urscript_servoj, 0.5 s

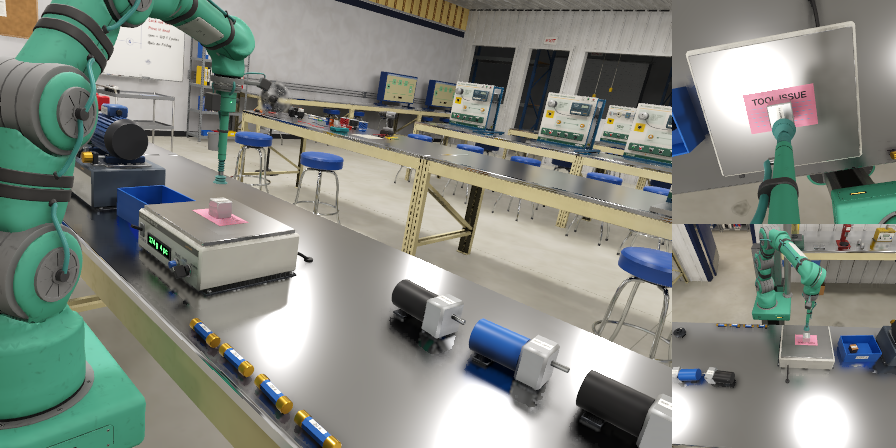R joints -32 12 13 76 -28 94 4, 523 295 195, 0 0 -100, 0 -100 0, 40. Torso joints 532. Camera -67 -669 459, 69 67 -28, 72 -68 13
servoj([-0.5656, 0.2177, 0.2322, 1.3193, -0.4917, 1.6400, 0.0749])
rq_move(0)
set_torso([0.532])

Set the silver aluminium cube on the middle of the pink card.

servoj([-0.5652, 0.1234, 0.1919, 1.3635, -0.5457, 1.7632, 0.0211])
